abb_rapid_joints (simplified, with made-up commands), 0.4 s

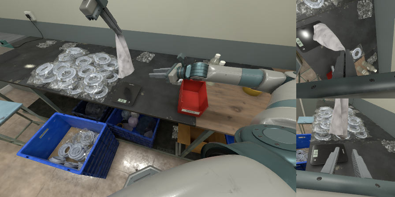R joints 54 75 -64 132 -141 30 42, 608 -255 1113, 75 53 -40, 58 -82 0, 38. L joints 124 6 -115 64 -42 58 87, 736 -110 1319, 23 -48 -85, 58 -63 51, 2. Torso joints 785. Camera 128 -31 1506, 60 -23 -77, -37 -93 0
T_ROB_R: MoveAbsJ [54.0,75.0,-63.6,132.0,-140.6,30.2,42.3], v10, fine, tool0;
T_ROB_R: g_MoveTo 37.9;
T_ROB_L: MoveAbsJ [123.7,6.4,-114.6,64.0,-42.4,57.9,87.2], v10, fine, tool0;
T_ROB_L: g_MoveTo 1.6;
Set_torso [785.4];

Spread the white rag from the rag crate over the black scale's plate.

T_ROB_R: MoveAbsJ [64.1,74.8,-73.5,124.5,-114.9,21.4,15.7], v150, fine, tool0;
T_ROB_R: g_MoveTo 29.9;
T_ROB_L: MoveAbsJ [123.7,6.3,-114.6,64.0,-42.4,57.9,87.3], v10, fine, tool0;
T_ROB_L: g_MoveTo 0.0;
